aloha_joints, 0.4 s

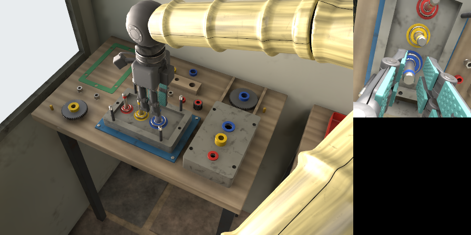R joints 126 40 54 118 -70 -68 -9, 642 -134 96, 1 1 -100, 97 -26 1, 25. Torso joints 536. Camera 116 -295 707, 62 12 -77, 20 -98 0
[2.201, 0.693, 0.935, 2.057, -1.227, -1.185, -0.162, 0.22, 0.536]

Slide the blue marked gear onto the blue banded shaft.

[2.240, 0.767, 0.947, 1.965, -1.178, -1.288, -0.312, 0.22, 0.536]
